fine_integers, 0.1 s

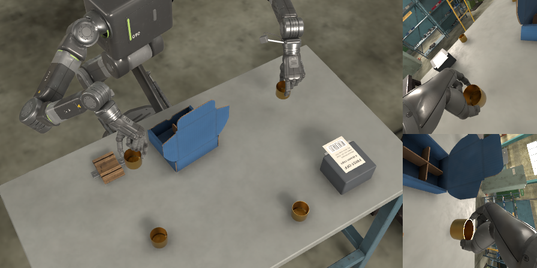R 491 -371 194, 37 -37 -85, 71 71 0, 33, tips 14 13 124, 15 76 125, 6 45 63, -10 43 56, -22 42 51. L 573 246 106, -7 -5 -100, -85 53 3, 33, tips 15 -13 124, 15 -77 125, 7 -45 63, -10 -42 56, -22 -42 51. Base. Camera 1360 -830 1634, -44 38 -81, 66 75 -1
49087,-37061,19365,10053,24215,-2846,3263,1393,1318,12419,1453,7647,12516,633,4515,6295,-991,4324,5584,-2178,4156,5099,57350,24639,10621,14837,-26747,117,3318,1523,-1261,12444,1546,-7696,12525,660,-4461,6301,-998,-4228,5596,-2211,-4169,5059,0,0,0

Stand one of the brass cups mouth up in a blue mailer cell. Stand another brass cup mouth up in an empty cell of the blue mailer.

48906,-37044,19417,10065,24256,-2851,1751,1414,2814,12225,1630,6069,12231,635,4438,6260,-1009,4313,5555,-2106,4068,5164,55364,19836,11734,14253,-27057,88,1786,1656,-2819,12250,1684,-6214,12255,660,-4464,6293,-1008,-4246,5582,-2160,-4127,5138,8,0,-1
